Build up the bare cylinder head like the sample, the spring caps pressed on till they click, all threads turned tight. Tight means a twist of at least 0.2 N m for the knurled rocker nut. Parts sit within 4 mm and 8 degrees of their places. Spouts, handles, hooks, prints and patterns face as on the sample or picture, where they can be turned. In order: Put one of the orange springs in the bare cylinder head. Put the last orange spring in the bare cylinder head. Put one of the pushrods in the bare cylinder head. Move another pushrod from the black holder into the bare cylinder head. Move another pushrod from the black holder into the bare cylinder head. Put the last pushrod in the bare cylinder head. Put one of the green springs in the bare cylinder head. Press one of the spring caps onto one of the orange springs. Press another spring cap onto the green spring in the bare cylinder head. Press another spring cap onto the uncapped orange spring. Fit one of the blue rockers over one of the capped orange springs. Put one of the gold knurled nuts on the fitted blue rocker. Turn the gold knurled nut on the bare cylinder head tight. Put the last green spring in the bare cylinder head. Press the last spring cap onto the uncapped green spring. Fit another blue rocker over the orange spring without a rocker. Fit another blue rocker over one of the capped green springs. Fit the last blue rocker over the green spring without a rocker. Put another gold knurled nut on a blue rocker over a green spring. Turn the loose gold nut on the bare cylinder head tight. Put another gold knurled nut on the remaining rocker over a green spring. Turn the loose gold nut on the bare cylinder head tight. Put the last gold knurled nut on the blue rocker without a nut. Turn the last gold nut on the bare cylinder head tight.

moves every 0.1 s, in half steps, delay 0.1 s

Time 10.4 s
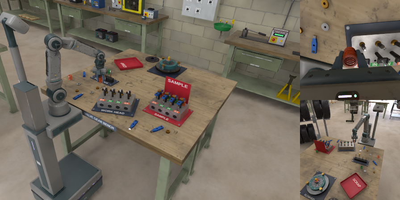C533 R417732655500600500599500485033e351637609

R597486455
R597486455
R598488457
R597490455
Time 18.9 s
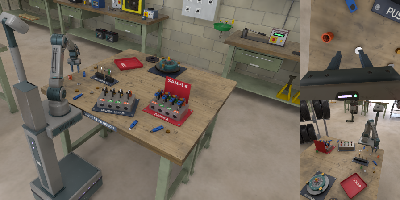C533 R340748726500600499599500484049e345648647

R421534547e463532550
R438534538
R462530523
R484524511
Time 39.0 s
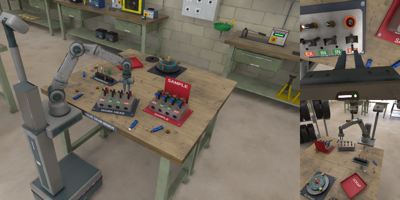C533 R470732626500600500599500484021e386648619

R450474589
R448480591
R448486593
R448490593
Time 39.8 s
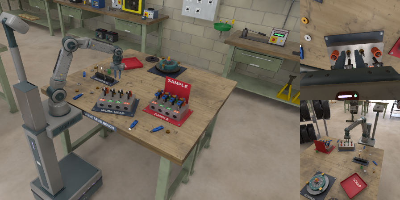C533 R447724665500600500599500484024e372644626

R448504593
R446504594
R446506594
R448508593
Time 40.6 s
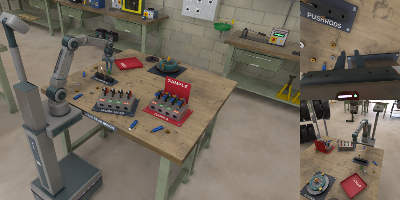C533 R423727706500600500599500484024e368648641

R450522589500500500500
R456524578
R465524562
R477524541
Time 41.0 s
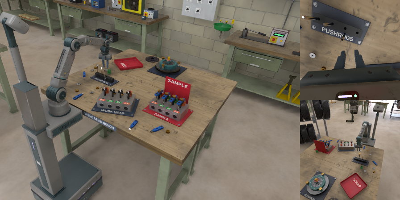C533 R412731725500600500599500484024e367655653

R488518521
R495508507
hold
hold
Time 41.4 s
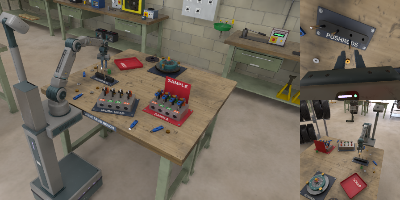C533 R409735731500600500599500484024e367657657

R502512500
R500524502
R500536502
R500538500
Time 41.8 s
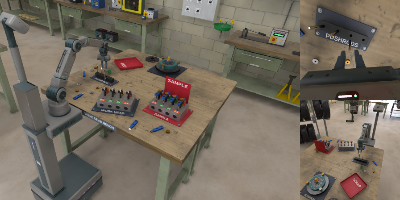C533 R409738732500600500599500484024e368658657

R500532500e496506511
R500522500
R500512500
hold
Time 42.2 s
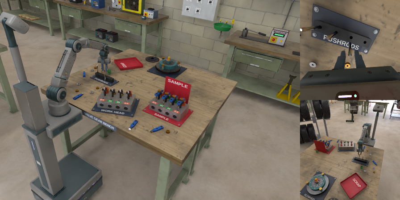C533 R409745732500600500599500484024e367659659

hold
hold
R500498500500500498476
hold
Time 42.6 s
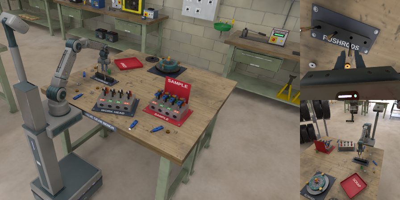C533 R409745732500600500599500484024e367659659

hold
hold
R500498500
R500482500
R500462500
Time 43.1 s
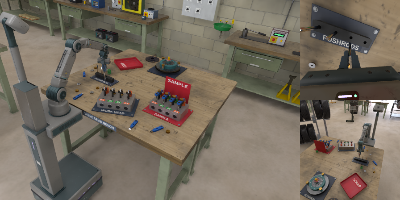C533 R409744732500600500599500484008e367659659

R500446498
R501438496
R504436479
R506438456
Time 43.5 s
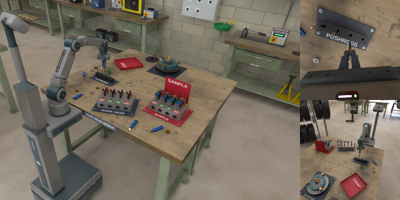C533 R409732731501600500599499484008e366657657

R505438432
R507438417
R509440409
R511446406
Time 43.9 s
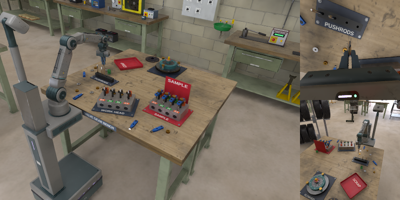C533 R411719715501600500599499484008e363649645

R510452402
R510454400
R510458400
R512462400
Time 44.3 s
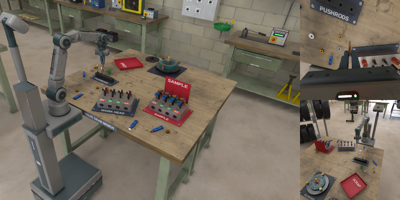C533 R413709694501600500599499484008e358641628

R511466398498500502500
R511468396
R511474394
R511480394
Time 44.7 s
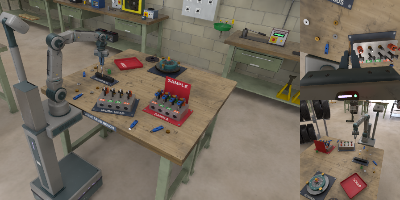C533 R416701671500600500599500484008e352637613

R511490394
R511500394
R511514396
R510528404500500500500
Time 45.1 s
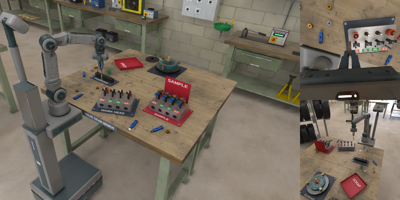C533 R418700648500600500599500484008e346636601

R510548421
R507564438
R502574459
R502574477
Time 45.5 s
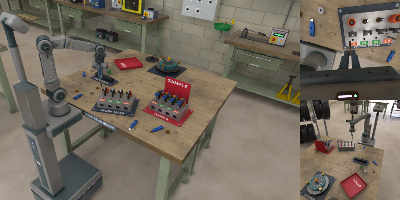C533 R420712632500600500599500484008e342636596

R500558492
R500538498
R500518500
hold
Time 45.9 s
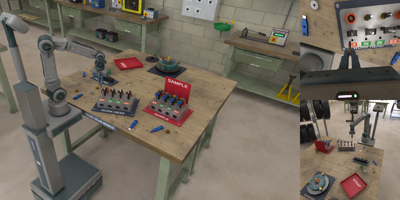C533 R420723630500600500599500484008e344636597

R500500500
hold
R500500500
R508508499
R514516497
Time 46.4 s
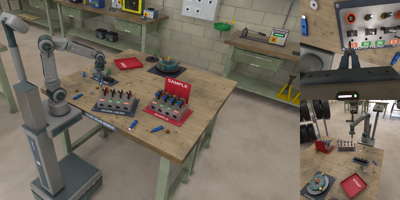C533 R420724630500600500599500484008e344636597

R514518497
R510516498
R506516499
R502514500
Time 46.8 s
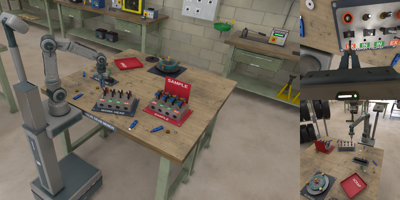C533 R423728629500600500599500484008e347636600

R500508500
hold
hold
hold
R500514500
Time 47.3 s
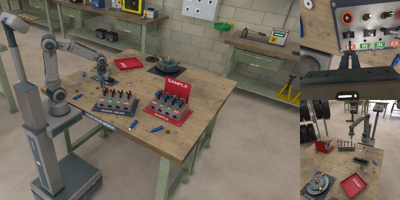C533 R423729629500600500599500484008e348636601

R500526500
R500536500
R500540500
R500542500
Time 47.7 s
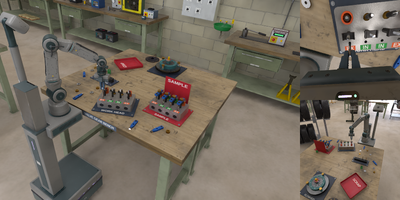C533 R423736629500600500599500484008e350636604

R500540500
R498534500
R500524500
R500516500
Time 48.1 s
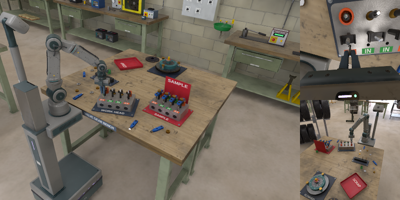C533 R423743629500600500599500484008e353637607

R500512500
hold
hold
R500506500
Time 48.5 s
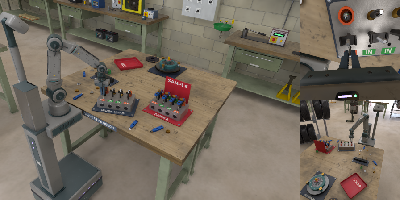C533 R423745629500600500599500484008e354637608

hold
R500500500
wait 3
R500500500500500500513
hold
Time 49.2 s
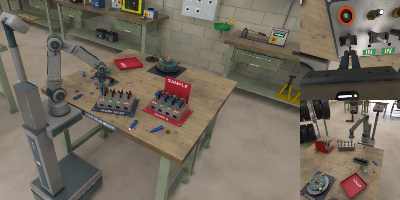C533 R423745629500600500599500484008e354637608

hold
hold
hold
R500486500
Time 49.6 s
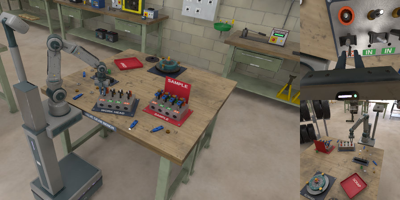C533 R423745629500600500599500484021e354637608

R500470500
R499454504
R498446513
R495444538
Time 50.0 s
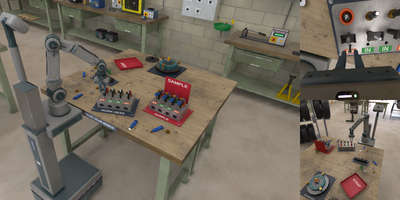C533 R423739630500600500599500484021e351636605

R488450565500500500504
R482460589
R480470599
R481480605
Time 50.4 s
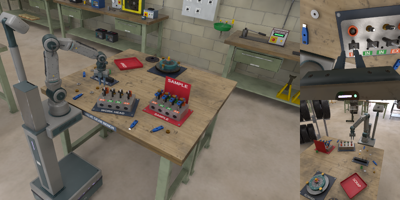C533 R421728643501600500599499484025e349636604

R480486608
R480492608
R480494608
R480498608
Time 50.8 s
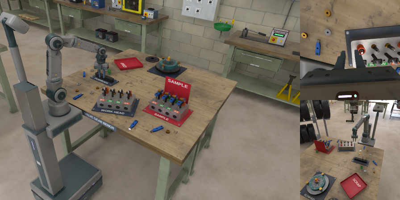C533 R416725666500600500599500484025e353637612

R480500608
R480502608
R480504608
R480508608
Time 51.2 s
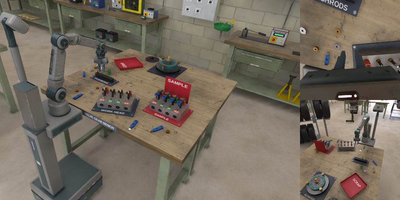C533 R411724690500600500599500484025e357640625

R480510608
R479512606
R479514606
R479516606
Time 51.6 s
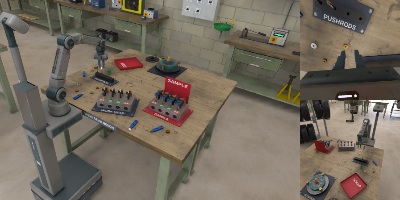C533 R406727716500600500599500484025e362649645

R479518606
R482524597
R484528587
R489526561
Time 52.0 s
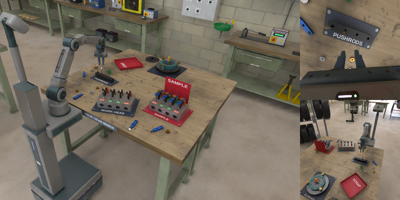C533 R402730736500600500599500484025e364657658

R494522534
R496514513
R499506504
hold
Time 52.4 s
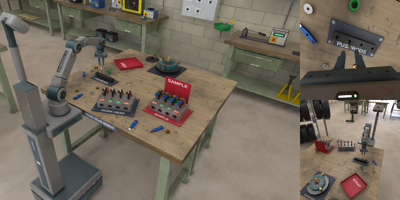C533 R400735745500600500599500484025e365664666

hold
hold
hold
R500510500
R500522500
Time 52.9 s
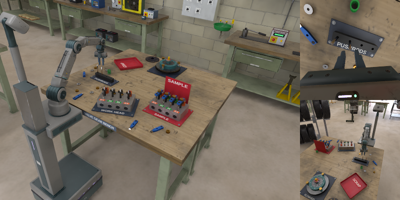C533 R400735745500600500599500484025e365664666

R500534500
R500540498
R500534498
R500522500
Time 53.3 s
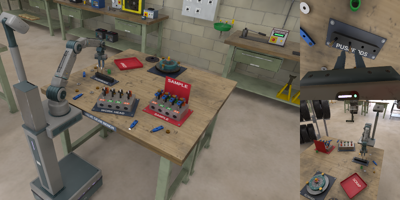C533 R400742745500600500599500484025e365665667

R500510500
hold
hold
R502500500500500500476
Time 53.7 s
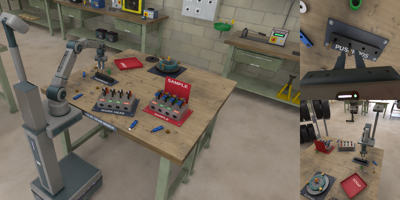C533 R400745745500600500599500484025e365665667

hold
R500500500
hold
R500496500
R500480500
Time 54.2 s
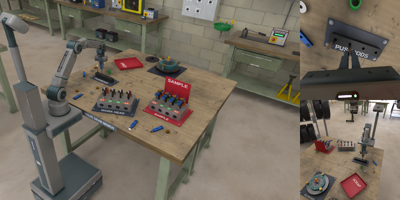C533 R400745745500600500599500484007e365665667

R500462500
R500448500
R503442495
R510440480
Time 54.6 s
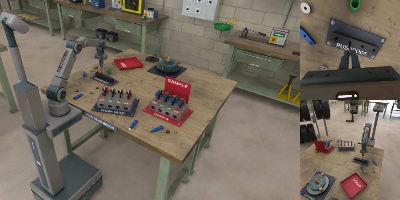C533 R400738745500600500599500484007e365664666

R519444458
R528448434
R535450418
R538452409
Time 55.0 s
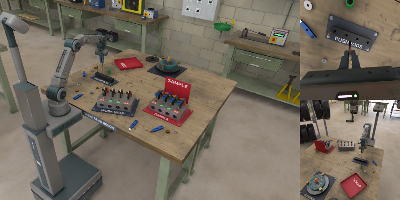C533 R404726737500600501599500484007e365658658

R539456407
R539460407
R541464407
R541466405
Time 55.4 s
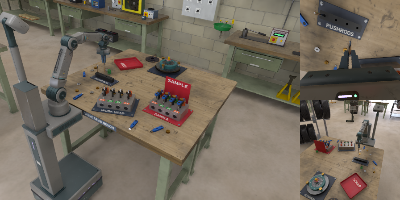C533 R412716717500600501599500484007e364648643

R541468405
R543472404
R543474404
R543476402
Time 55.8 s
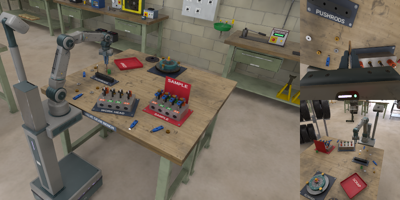C533 R422709696500600501599500484007e363643631

R542478400
R542482400
R543484402
R543488402
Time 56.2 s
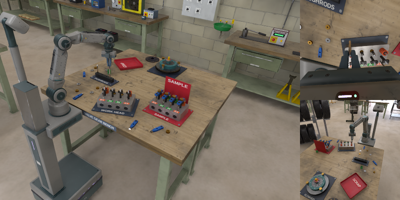C533 R431705674500600501599500484007e361640621

R542492400
R544498400
R545504402
R543512402
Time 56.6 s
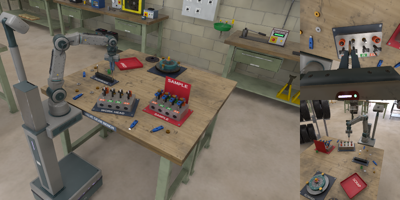C533 R441703652500600500599500484007e361639615

R541522405
R537536414
R531552427
R521564451
